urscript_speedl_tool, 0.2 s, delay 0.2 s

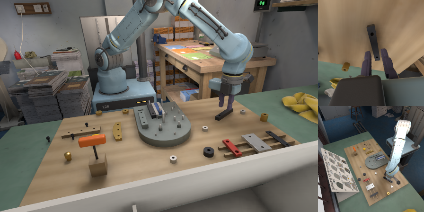R 238 292 576, 0 100 0, -66 0 75, 21. Camera 349, -2 44 90, 100 4 0

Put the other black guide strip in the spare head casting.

speedl(in_tool([0.000, 0.003, 0.039, 0.00, 0.00, 0.00]), a=5)
rq_move(179)
